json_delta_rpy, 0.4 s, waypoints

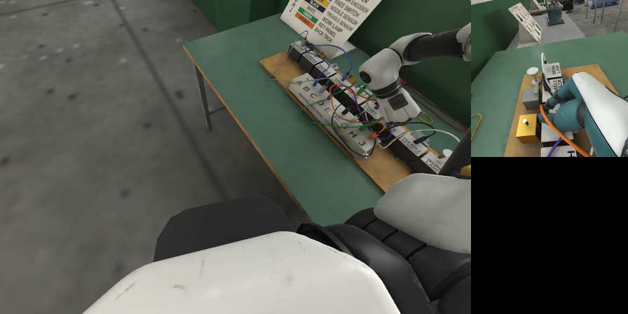R 340 -670 101, -5 -72 -70, -100 1 6, 0, tips 17 37 125, 18 53 126, 6 44 65, -10 41 59, -21 40 53. Base. Head -12 57. Camera 133 -18 524, 38 -11 -92, -21 -98 3

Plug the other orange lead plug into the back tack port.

{"arm": {"position": {"x": -1.3, "y": -1.2, "z": -13.0}, "rotation": {"roll": 0.6, "pitch": 0.2, "yaw": 0.0}, "thumb": {"thumb_x": -0.2, "thumb_y": 25.2, "thumb_z": -9.8}, "index": {"index_x": 2.8, "index_y": -24.9, "index_z": -11.2}, "middle": {"middle_x": 0.0, "middle_y": 1.0, "middle_z": -1.1}, "ring": {"ring_x": 0.0, "ring_y": 0.7, "ring_z": -1.8}, "little": {"little_x": 0.0, "little_y": 0.6, "little_z": -0.7}}, "base": {"forward": -0.2, "left": -0.1, "turn_left": 0.0}}
